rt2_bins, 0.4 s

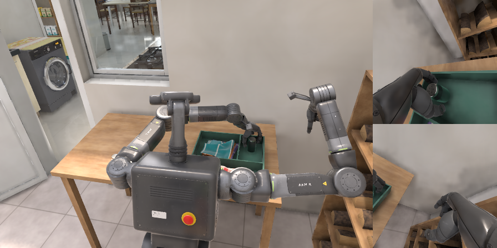R 452 -499 982, 0 0 -100, 97 -26 0, 39, tips 15 9 124, 15 84 126, 6 43 74, -10 41 66, -22 39 59. L 532 -268 813, 0 0 -100, -57 82 0, 58, tips 15 -11 125, 23 -83 126, 7 -83 126, -10 -40 66, -22 -39 60. Base. Camera -551 -209 1605, 82 21 -53, 20 -98 -6

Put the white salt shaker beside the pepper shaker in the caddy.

0 128 128 128 128 128 128 151 128 128 128 128 128 128 128 128 128 128 128 128 128 128 128 128 129 162 128 128 128 99 128 129 128 128 126 128 128 127 128 128 128 128 128 128 128 128 128 128
